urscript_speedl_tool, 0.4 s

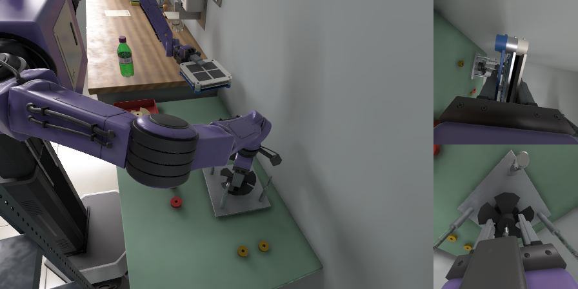R 149 616 469, 0 100 0, 26 0 97, 54. L 1 493 898, 66 1 -75, 1 -100 0, 36. Base. Camera 696, 9 71 69, 99 -13 0

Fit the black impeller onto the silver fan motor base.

speedl(in_tool([0.014, 0.003, -0.119, 0.00, 0.00, 0.00]), a=5) # right
rq_move(109) # right
speedl(in_tool([0.000, 0.000, 0.000, 0.00, 0.00, 0.00]), a=5) # left
rq_move(255) # left
set_base([0.000, 0.000, 0.000])
